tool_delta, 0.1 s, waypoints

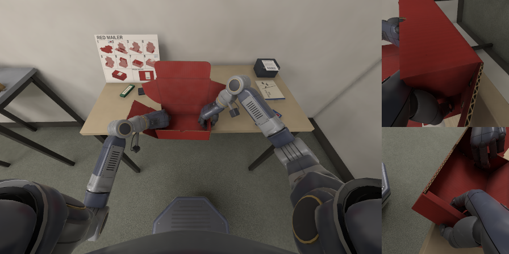R 95 532 378, 17 98 -6, -98 17 2, 4, tips 15 49 121, 20 68 124, 4 69 123, -12 69 121, -27 70 109. L -137 528 426, 0 59 81, -100 0 0, 0, tips 16 -39 124, 24 -52 125, 6 -50 123, -10 -43 56, -22 -42 51. Base. Head 0 55. Camera 1318, 0 82 57, 100 0 0

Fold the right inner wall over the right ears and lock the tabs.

R499507513522500500496t504527484i500485496m500496498r500497499l500501500 L507500506501500500501t505461478i495517491m499515491r500500500l500500500 B500500500 E497501
